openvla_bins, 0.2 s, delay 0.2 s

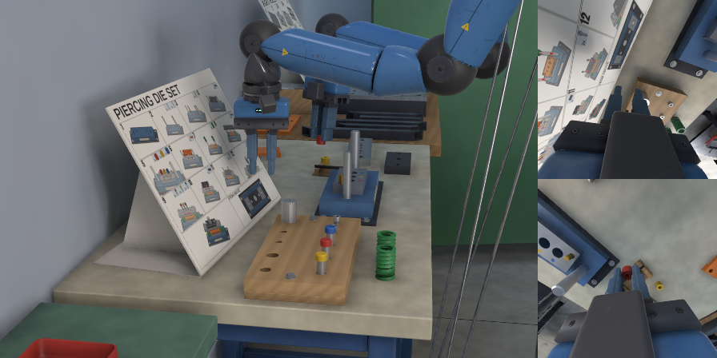R 116 -98 1780, -9 97 21, -69 -21 69, 19. L -12 -23 1467, 1 96 29, 100 1 -6, 22. Base. Camera 513, -1 -96 -28

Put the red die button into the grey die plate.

136 135 93 122 98 121 0 128 128 128 128 128 128 59 128 128 128
